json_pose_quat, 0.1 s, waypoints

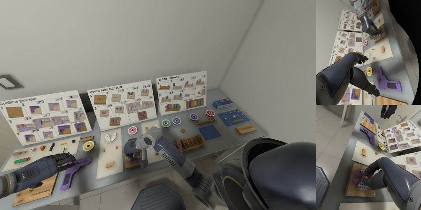R 345 59 54, 1 0 -100, 30 95 0, 6, tips 15 34 125, 24 55 126, 7 56 126, -10 41 66, -21 39 60. L 309 354 179, 27 17 -95, -43 90 4, 96, tips 15 12 123, 21 -106 124, 4 -106 125, -13 -107 122, -28 -104 102. Base. Camera 109 -20 688, 66 -18 -73, -26 -96 0
{"right": {"position": [0.345, 0.059, 0.054], "rotation": [0.003, 0.154, 0.988, 0.002], "gripper": 0.006, "thumb": [0.015, 0.034, 0.125], "index": [0.024, 0.055, 0.126], "middle": [0.007, 0.056, 0.126], "ring": [-0.010, 0.041, 0.066], "little": [-0.021, 0.039, 0.060]}, "left": {"position": [0.309, 0.354, 0.179], "rotation": [0.151, -0.217, 0.963, 0.054], "gripper": 0.096, "thumb": [0.015, 0.012, 0.123], "index": [0.021, -0.106, 0.124], "middle": [0.004, -0.106, 0.125], "ring": [-0.013, -0.107, 0.122], "little": [-0.028, -0.104, 0.102]}, "base": [0.000, 0.000, 0.000]}

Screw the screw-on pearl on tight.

{"right": {"position": [0.344, 0.058, 0.053], "rotation": [0.001, 0.176, 0.984, 0.001], "gripper": 0.000, "thumb": [0.016, 0.044, 0.122], "index": [0.023, 0.050, 0.124], "middle": [0.006, 0.052, 0.123], "ring": [-0.010, 0.041, 0.062], "little": [-0.021, 0.039, 0.056]}, "left": {"position": [0.310, 0.354, 0.179]}, "base": [0.001, 0.000, 0.000]}
